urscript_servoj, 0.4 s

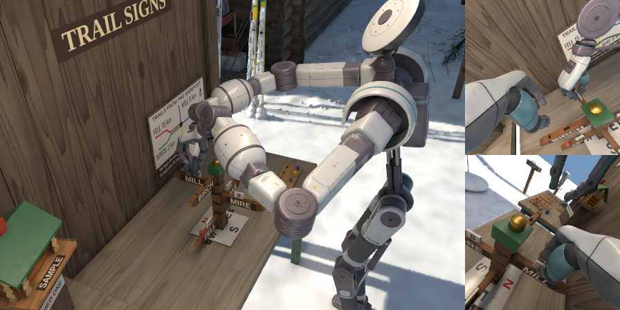R joints 91 1 -92 62 108 -52 -41, 699 305 279, -1 3 -100, -6 100 3, 0, tips 21 46 153, 30 67 154, 5 66 155. L joints 53 73 -32 117 62 -76 36, 629 419 427, 1 0 -100, -100 -1 -1, 26, tips 21 -35 153, 30 -81 155, 5 -81 155. Torso joints 553. Base. Camera -112 1559 1347, 38 -74 -56, -90 -43 -3
servoj([1.5960, 0.0188, -1.6085, 1.0856, 1.8852, -0.9139, -0.7201]) # right
rq_move(254) # right
set_thumb([0.021, 0.046, 0.153]) # right
set_index([0.030, 0.067, 0.154]) # right
set_middle([0.005, 0.066, 0.155]) # right
servoj([0.9265, 1.2654, -0.5557, 2.0354, 1.0758, -1.3288, 0.6311]) # left
rq_move(200) # left
set_thumb([0.021, -0.035, 0.153]) # left
set_index([0.030, -0.081, 0.155]) # left
set_middle([0.005, -0.081, 0.155]) # left
set_torso([0.553])
set_base([0.000, 0.000, 0.0000])

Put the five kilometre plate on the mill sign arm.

servoj([1.5960, 0.0194, -1.6083, 1.0853, 1.8850, -0.9148, -0.7207]) # right
rq_move(240) # right
set_thumb([0.021, 0.042, 0.153]) # right
set_index([0.029, 0.072, 0.155]) # right
set_middle([0.006, 0.071, 0.155]) # right
servoj([0.9280, 1.2655, -0.5549, 2.0357, 1.0762, -1.3295, 0.6310]) # left
rq_move(198) # left
set_middle([0.005, -0.082, 0.155]) # left
set_base([0.000, 0.000, 0.0002])
